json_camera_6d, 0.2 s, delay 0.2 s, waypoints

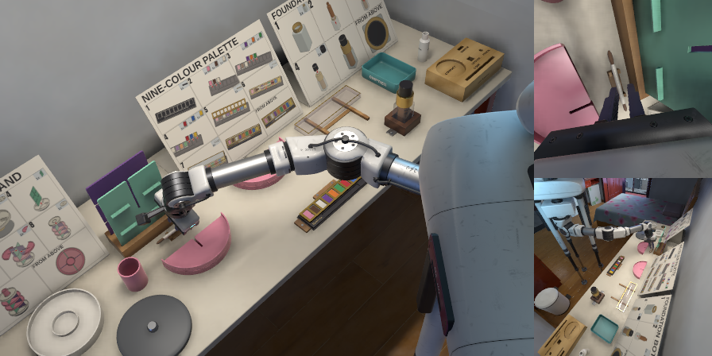R -228 110 1373, -18 38 91, -66 -73 18, 17. Base. Camera 1909, -11 -65 -75
{"arm": {"position": [-0.228, 0.110, 1.373], "rotation": [-0.729, 0.567, -0.383, -0.660, -0.730, 0.176], "gripper": 0.017}, "base": [0.000, 0.000, 0.000]}

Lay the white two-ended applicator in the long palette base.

{"arm": {"position": [-0.229, 0.114, 1.378], "rotation": [-0.735, 0.561, -0.380, -0.655, -0.733, 0.184], "gripper": 0.017}, "base": [0.000, -0.001, 0.000]}
